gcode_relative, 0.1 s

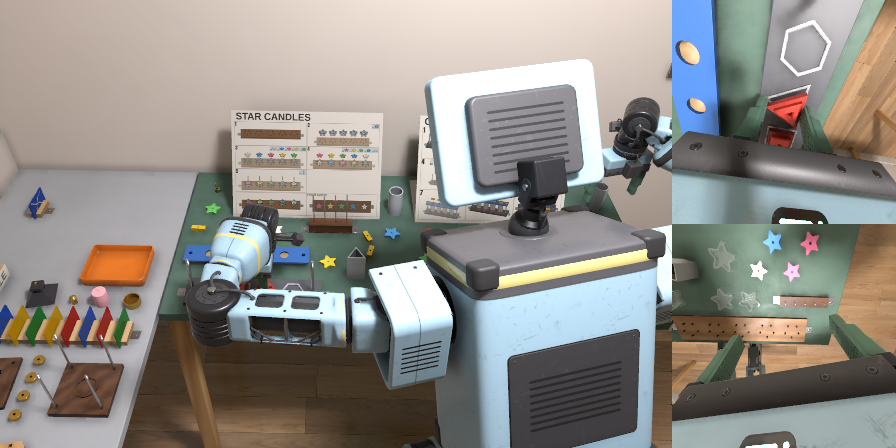R 351 -378 253, -1 0 -100, 0 -100 0, 110. L 451 449 41, 1 0 -100, -97 26 -1, 42. Base. Camera -543 535 1164, 70 -19 -68, -24 -97 1

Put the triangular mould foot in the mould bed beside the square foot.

T2 G91 G1 X0.0 Y0.0 Z-2.1 A0.2 B-0.1 C0.2 S32.2
